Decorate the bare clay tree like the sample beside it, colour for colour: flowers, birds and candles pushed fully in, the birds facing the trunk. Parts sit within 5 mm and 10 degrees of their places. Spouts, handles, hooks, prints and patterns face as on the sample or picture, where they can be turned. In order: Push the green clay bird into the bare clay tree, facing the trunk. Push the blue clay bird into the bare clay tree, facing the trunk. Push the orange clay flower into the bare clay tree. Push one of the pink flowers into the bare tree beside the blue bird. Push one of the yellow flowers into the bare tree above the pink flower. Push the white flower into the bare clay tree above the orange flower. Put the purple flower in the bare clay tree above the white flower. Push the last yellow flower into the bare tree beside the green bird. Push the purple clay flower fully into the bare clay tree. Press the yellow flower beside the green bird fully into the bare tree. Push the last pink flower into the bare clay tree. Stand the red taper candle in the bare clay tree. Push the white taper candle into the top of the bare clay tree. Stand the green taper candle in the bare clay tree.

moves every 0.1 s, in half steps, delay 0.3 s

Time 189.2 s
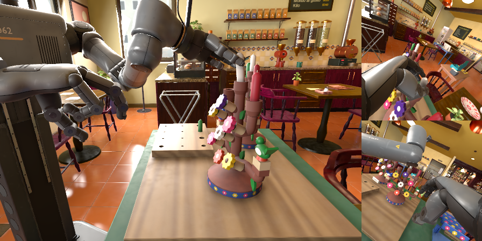C518 R468525329546584530585449514060t517509623i527585625m506585625r487540567e337509304 L537506379586548482480500402025t517474623i525432624m506433625r487460566e452519433

Li500503500m500505500
Li500503500m500505500
Li500503501m500505500
Li500503500m500500499
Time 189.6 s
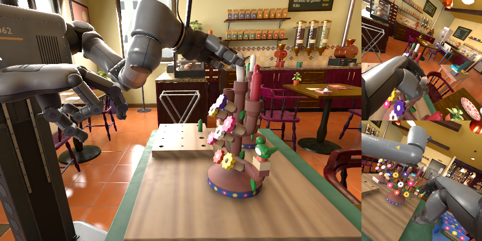C518 R468526329546584530585449513060t517509623i527585625m506585625r487540567e336509304 L537506378586548483480500402020t517474623i525436624m506439625r487460566e452518433

Li500504500m500499499
Li499506500
hold
Li500505500
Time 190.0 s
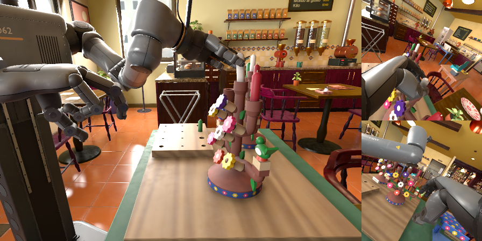C518 R468525329546584530585449514060t517509623i527585625m506585625r487540567e337509304 L537506378586548483480500402018t517475623i525439625m506442625r487460566e452518433

Lt501491498i500503498m500503499
L502500500500500504500t502478494i499509496m500509496r500500498
L506500499501500510500t504467488i499514493m500514493r500500497
L508498499501500514500t504467487i499515493m500513493
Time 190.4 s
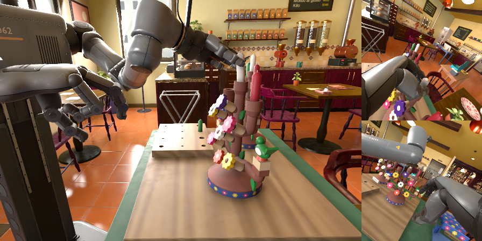C518 R468526329546584530585449514060t517509623i527585625m506585625r487540567e337509304 L537506378586548483480500402017t517475623i524443625m506441624r487460566e452518433

L510500501501500514500t504467487i499516493m500514493r500500497
L508508499501500510500t504468488r500500497
L506518499i499517493
L506526497r500500497
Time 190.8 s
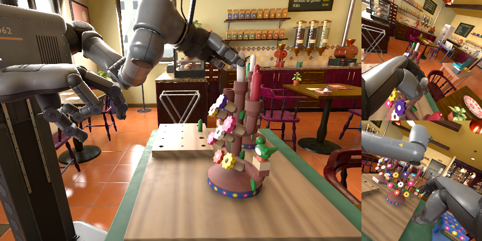C518 R467526329546584530585449513060t517509623i527585625m506585625r487540567e336509304 L538506378584552483480499402012t516472623i524444624m506443623r487460564e452516431

L508532497502498504500
L510532497
Lt503469487i499517493r500499498
L508520497
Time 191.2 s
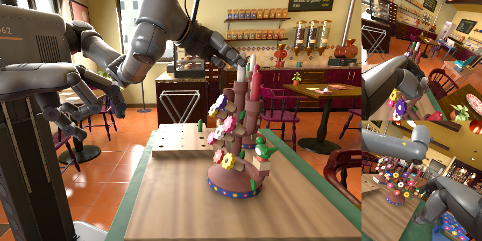C518 R467525329546584530585449514060t517509623i527585625m506585625r487540567e337509304 L538506378581556483481499402011t517471623i524443625m506443624r487460561e452515430

L504514500500502502500
L504512500r500499498
hold
hold
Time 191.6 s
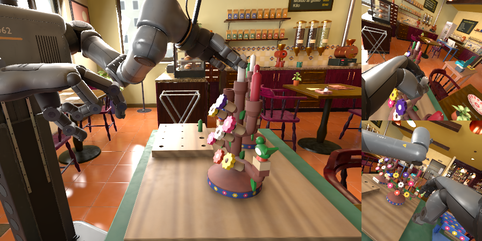C518 R467525329546584530585449514060t517509623i527585625m506585625r487540567e337509304 L538507378581557484481499402011t518471623i524443625m506443624r487459558e452514430

L504516498502500502500
L506522495504500502500
L507528491504500504500
L507532491504500504500
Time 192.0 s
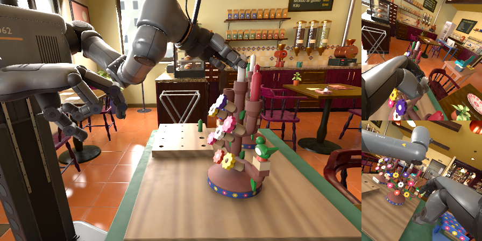C518 R467525329546584530585449514060t517509623i527585625m506585625r487540567e337509304 L538507378581557484481499402011t518471623i524443625m506443624r486458556e452515430

L509532493
L510528495
L506518497
L504512502500500502500
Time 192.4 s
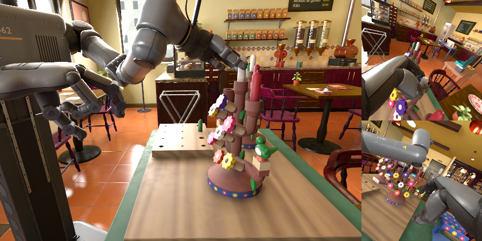C518 R467525330546584530585449514060t517509623i527585625m506585625r487540567e337509304 L538508378581557485481501402011t518470623i524442625m506442624r486458556e451514429

L504510502
L504508500
hold
hold
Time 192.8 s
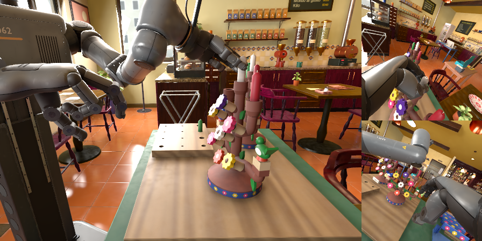C518 R467525329546584530585449514060t517509623i527585625m506585625r487540567e337509304 L538508378581557485481502402011t518470623i524442625m506442624r486458556e451515430

hold
L502504500t502477492i499513495m500511495
L500500502500500500500t501492498i500505499m500504499
Lt500501500i500499500m500499500
Lt500501500i500499500
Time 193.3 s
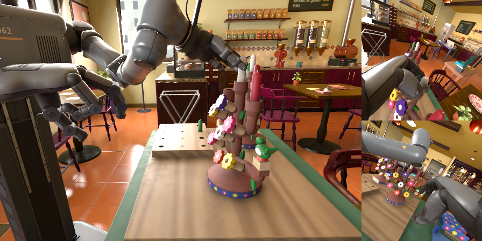C518 R467525329546584530585449513060t517509623i527585625m506585625r487540567e336509304 L538508378581557486481502402011t518470623i524442625m506442624r486458556e452515430

Lt500501500i500498500m500498500
Lt500501500i500498500m500498500
L500500500t500504500i501493500m500493500r500501502
Lt499506500i501491499m500491500r500501505
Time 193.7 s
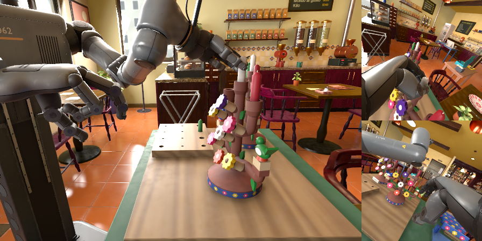C518 R468525329546584530585449513060t517509623i527585625m506585625r487540567e336509304 L538508378581557486481502402016t518473623i525441625m506441624r486458556e452515430

Lt499505500r500502506
Lt499501500r500502506
L496498500t499500500i500497500m500497500r500501505
L488492505t500502500i500495500m500495500r500500504
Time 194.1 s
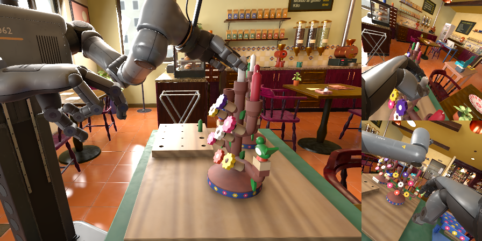C518 R468525329546584530585449513060t517509623i527585625m506585625r487540567e337509304 L538508378581557486481502402027t518477623i525434625m506434624r487459559e452515430

L479488512
L473494529e503526528
L471504547r500500501e503540544
L477524567e498554557
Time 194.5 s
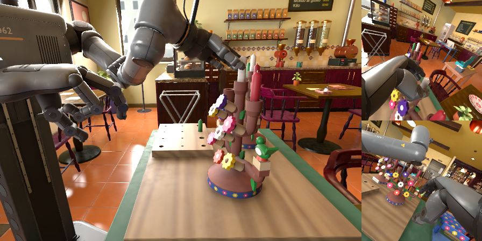C518 R468526329546584530585449513060t517509623i527585625m506585625r487540567e337509304 L537507379581557486481502402034t517479623i526428625m506428624r487460565e451516430

L483542582e491562569
L485552588500498502500
L487554586
L487554582
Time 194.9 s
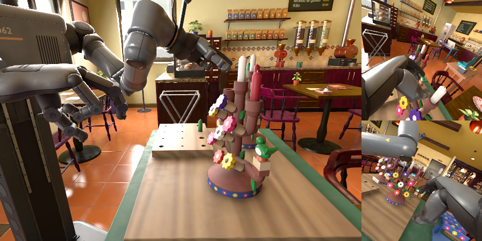C518 R468526329546584530585449513060t517509623i527585625m506585625r487540567e337509304 L531509388581557485480502402037t517480623i526426624m506427624r487460566e451524439

L484556580e461552566
L484558580502498502500e450552560
L482560580e439552553
L482560580e433546551
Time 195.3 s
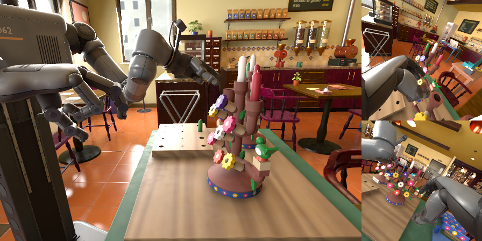C518 R468525329546584530585449514060t517509623i527585625m506585625r487540567e337509304 L527522409580558485481502402037t517480623i526426624m506427624r487460567e446537456

L482560578
L480562579
L478562577
L476562575500498502500
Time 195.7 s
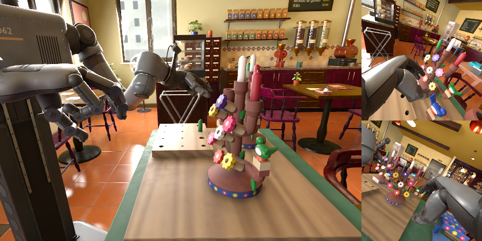C518 R468525329546584530585449513060t517509623i527585625m506585625r487540567e337509304 L523535426580559486481503402037t517480623i526426624m506427624r487460567e433549468

L476564573
L477566571e445502566
L479568569e448496564
L485568564e451494551
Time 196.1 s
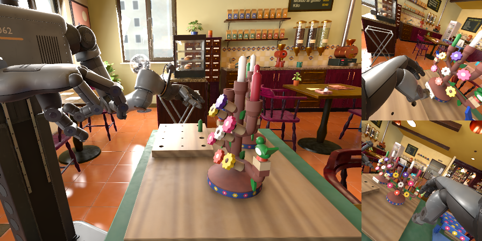C518 R468525329546584530585449514060t517509623i527585625m506585625r487540567e337509304 L518549443579559487481503402037t517480623i526426624m506427624r487460567e420553483

L490566555e462492540
L500552536502498502500
L508536517
L509520505
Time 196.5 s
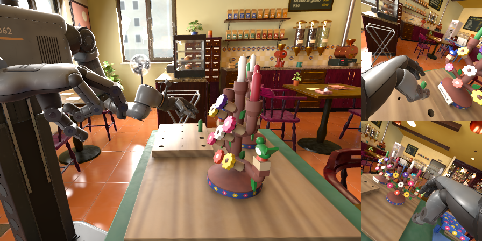C518 R468525329546584530585449514060t517509623i527585625m506585625r487540567e337509304 L514564458579559487481503402037t517480623i526426624m506427624r487460567e408553496

hold
L502500500
L500500500
hold
